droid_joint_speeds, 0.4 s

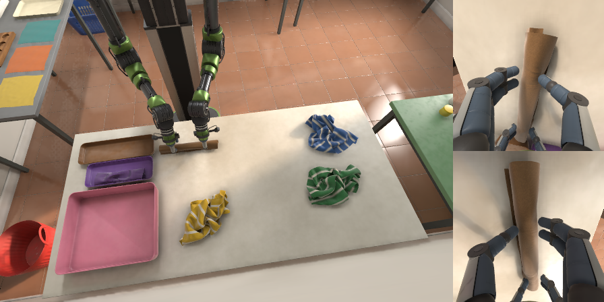R joints -26 1 86 -16 -59 -149, 466 -51 46, -14 0 -99, -99 0 14, 32, tips 0 -25 145, 12 24 147, -12 24 147. L joints -18 -3 90 -12 -57 -157, 465 110 46, -14 0 -99, 99 1 -14, 31, tips 0 25 146, 12 -23 147, -12 -23 147. Torso joints 765. Base. Camera 1035 165 1057, -44 5 -90, 13 99 -1

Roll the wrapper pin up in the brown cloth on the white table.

[-0.24, -0.35, 0.18, -0.83, 0.52, 0.79, 0.79, 0.000, 0.003, -0.001, 0.000, 0.000, -0.001, 0.000, -0.003, 0.001, -0.20, -0.37, 0.16, -0.80, 0.68, 0.77, 0.78, 0.000, -0.005, 0.000, 0.000, 0.000, 0.000, 0.000, 0.000, 0.000, 0.000, 0.000, 0.000, 0.000]
